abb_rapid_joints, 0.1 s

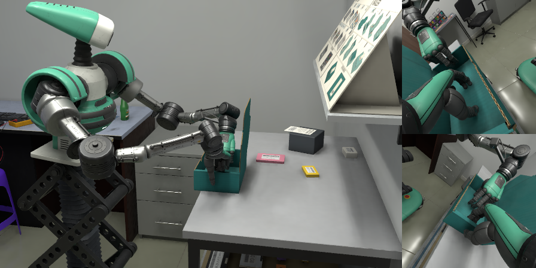R joints 66 36 -58 82 94 -76 -58, 524 -91 41, 2 1 -100, -5 100 1, 6, tips 14 39 124, 23 60 124, 6 61 124, -10 43 55, -22 42 51. L joints 50 22 -37 83 73 -86 -51, 511 54 18, -3 0 -100, -4 100 0, 52, tips 15 -14 124, 24 -81 125, 5 -80 125, -10 -40 66, -21 -39 60. Torso joints 258. Base. Camera 824 -1422 636, -24 92 -30, 97 25 -1
T_ROB_R: MoveAbsJ [65.7,36.1,-58.4,81.9,94.5,-75.7,-57.9], vmax, fine, tool0;
T_ROB_R: g_MoveTo 5.6;
T_ROB_R: Set_thumb [14.4,39.4,123.6];
T_ROB_R: Set_index [22.7,59.6,123.6];
T_ROB_R: Set_middle [6.2,60.6,123.8];
T_ROB_R: Set_ring [-10.1,43.0,55.1];
T_ROB_R: Set_little [-21.9,41.8,50.7];
T_ROB_L: MoveAbsJ [50.0,22.0,-37.0,82.9,72.6,-86.4,-51.2], vmax, fine, tool0;
T_ROB_L: g_MoveTo 51.8;
T_ROB_L: Set_thumb [15.0,-13.6,124.0];
T_ROB_L: Set_index [23.7,-80.7,125.3];
T_ROB_L: Set_middle [5.5,-80.0,125.2];
T_ROB_L: Set_ring [-10.1,-40.3,65.9];
T_ROB_L: Set_little [-21.2,-39.0,59.7];
Set_torso [257.7];
Set_base [0.0,0.0,0.0];

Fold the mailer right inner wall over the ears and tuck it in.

T_ROB_R: MoveAbsJ [64.8,35.1,-59.2,79.9,94.0,-75.2,-59.1], vmax, fine, tool0;
T_ROB_R: g_MoveTo 0.0;
T_ROB_R: Set_thumb [16.4,52.4,119.6];
T_ROB_R: Set_index [22.7,58.6,123.6];
T_ROB_R: Set_middle [6.2,60.0,123.6];
T_ROB_R: Set_ring [-10.6,42.2,56.4];
T_ROB_R: Set_little [-21.4,41.5,51.3];
T_ROB_L: MoveAbsJ [50.4,21.4,-37.7,81.4,72.3,-86.8,-51.5], vmax, fine, tool0;
T_ROB_L: g_MoveTo 56.5;
T_ROB_L: Set_thumb [14.9,-13.5,124.0];
T_ROB_L: Set_index [23.6,-80.9,125.3];
T_ROB_L: Set_middle [7.5,-90.0,127.1];
T_ROB_L: Set_little [-20.8,-39.1,59.8];
Set_torso [256.8];
